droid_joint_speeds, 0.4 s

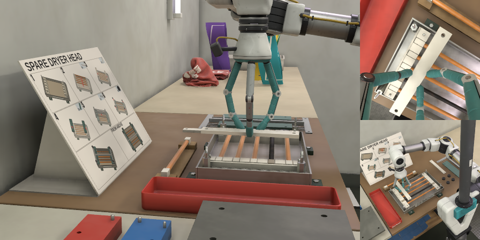R joints 105 6 -83 88 -82 98 -9, 452 145 90, 0 1 -100, 3 -100 -1, 30, tips 0 -24 200, 18 11 198, -17 10 199. Torso joints 253. Camera 368 1149 325, 22 -95 -21, -97 -23 0

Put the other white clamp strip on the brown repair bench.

[-0.04, 0.58, 0.04, 0.20, -0.02, 0.08, -0.38, 0.91, 0.000, 0.000, 0.000, 0.003, 0.001, 0.002, 0.000, 0.000, 0.000, 0.000]
